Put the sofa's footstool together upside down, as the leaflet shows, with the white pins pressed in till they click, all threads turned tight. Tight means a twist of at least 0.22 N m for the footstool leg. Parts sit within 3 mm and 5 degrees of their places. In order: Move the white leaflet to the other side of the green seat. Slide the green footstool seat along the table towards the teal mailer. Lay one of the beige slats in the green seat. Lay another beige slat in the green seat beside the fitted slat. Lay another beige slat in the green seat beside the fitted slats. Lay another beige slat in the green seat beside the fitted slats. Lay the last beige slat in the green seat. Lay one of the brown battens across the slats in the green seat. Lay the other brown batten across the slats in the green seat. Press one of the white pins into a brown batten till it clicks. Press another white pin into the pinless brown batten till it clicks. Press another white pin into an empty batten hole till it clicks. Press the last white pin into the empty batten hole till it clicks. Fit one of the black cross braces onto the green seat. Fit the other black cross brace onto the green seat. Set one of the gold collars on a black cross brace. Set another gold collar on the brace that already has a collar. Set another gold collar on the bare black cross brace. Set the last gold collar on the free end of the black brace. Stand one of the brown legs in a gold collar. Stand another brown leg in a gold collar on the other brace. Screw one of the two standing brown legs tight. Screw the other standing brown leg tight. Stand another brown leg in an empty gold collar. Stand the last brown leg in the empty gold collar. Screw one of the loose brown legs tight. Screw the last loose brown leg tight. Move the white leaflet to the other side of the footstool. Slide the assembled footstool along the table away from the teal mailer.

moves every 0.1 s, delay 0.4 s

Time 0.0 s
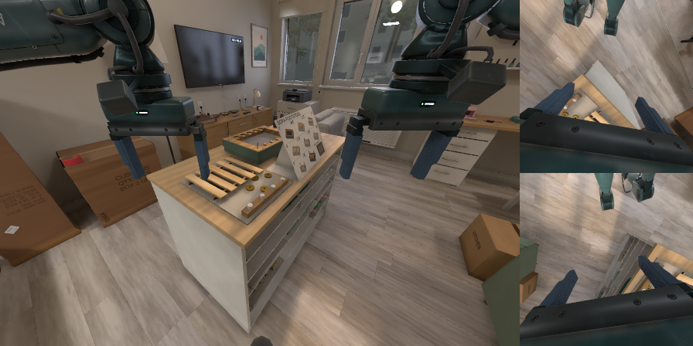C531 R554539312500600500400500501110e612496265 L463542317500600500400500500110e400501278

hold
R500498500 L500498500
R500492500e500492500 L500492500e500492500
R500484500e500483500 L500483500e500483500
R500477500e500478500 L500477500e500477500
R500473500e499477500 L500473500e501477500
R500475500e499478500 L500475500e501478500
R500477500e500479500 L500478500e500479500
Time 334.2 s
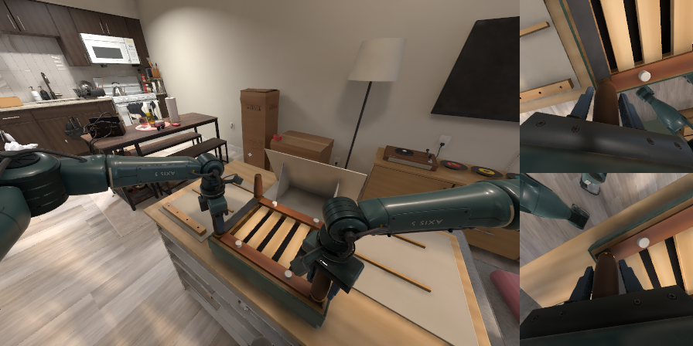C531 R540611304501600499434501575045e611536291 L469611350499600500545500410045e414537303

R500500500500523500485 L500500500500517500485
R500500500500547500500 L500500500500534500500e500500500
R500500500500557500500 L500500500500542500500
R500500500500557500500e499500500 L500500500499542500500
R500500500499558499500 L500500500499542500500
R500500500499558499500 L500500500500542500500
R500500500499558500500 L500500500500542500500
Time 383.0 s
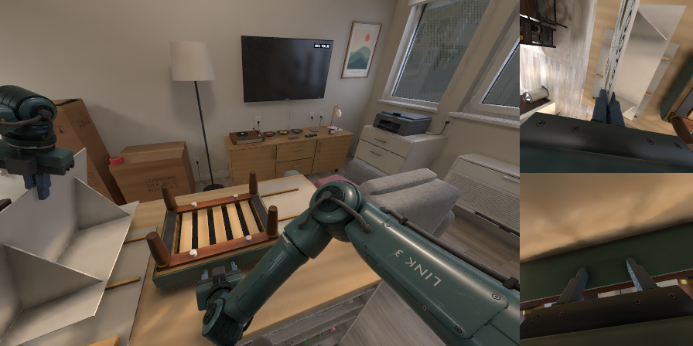C531 R472632331475555580405501470071e539555306 L370567332465593488588537530003e377528266

R488498540501501501500
R489498539
R492497533502501500500
R494498524e498508497
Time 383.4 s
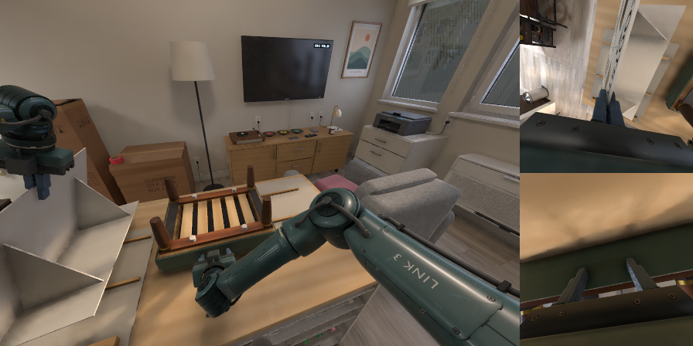C531 R466632343477555581404501472071e537557305 L370567332465593488588537530003e377528266

R500499510e506510500
R505498502e509506502
R504499499
hold
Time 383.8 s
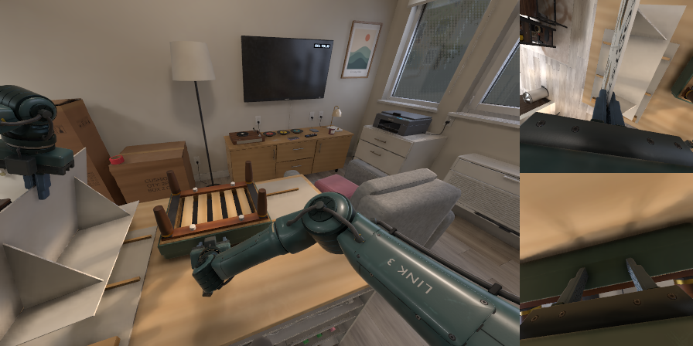C531 R462632352478554581404501473071e534558304 L370567332465593488588537530003e377528265

hold
L500499500
R501499498
R503489491
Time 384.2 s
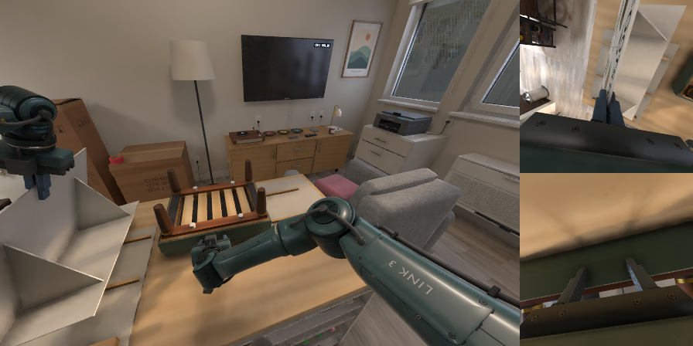C531 R463632353478554582404501473071e537561304 L370567331465593488588537530003e377528265

R507476483
R513465477
R518459476
R525456480
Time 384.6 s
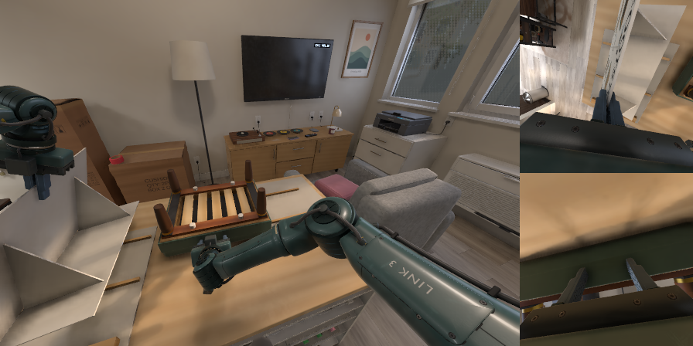C531 R463632353478554582404501473071e537561304 L370567331465593488588537530003e377528265

R531456484
R534457487
R535458489 L502499499
R535458489499501500500 L509499493500495501500
